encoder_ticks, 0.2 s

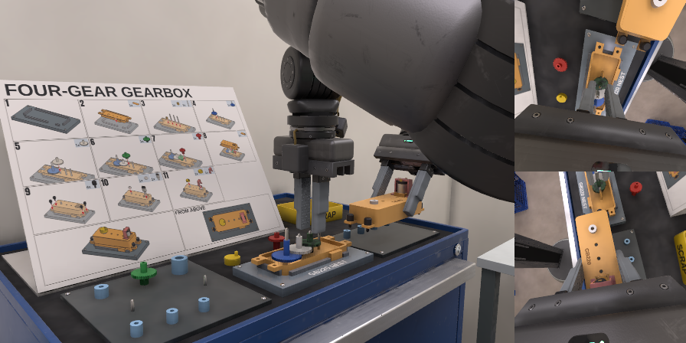R joints 97 16 -89 92 -62 26 63, 495 32 69, -22 53 -82, 92 39 0, 53. L joints 123 28 -117 121 -66 20 114, 454 198 64, 0 0 -100, -92 -39 0, 18. Torso joints 717. Camera -103 466 229, 94 -32 -15, -32 -95 0
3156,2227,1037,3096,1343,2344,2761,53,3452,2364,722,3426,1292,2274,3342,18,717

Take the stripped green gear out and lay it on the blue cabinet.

3156,2228,1037,3098,1343,2344,2761,44,3435,2363,718,3428,1296,2256,3343,18,717
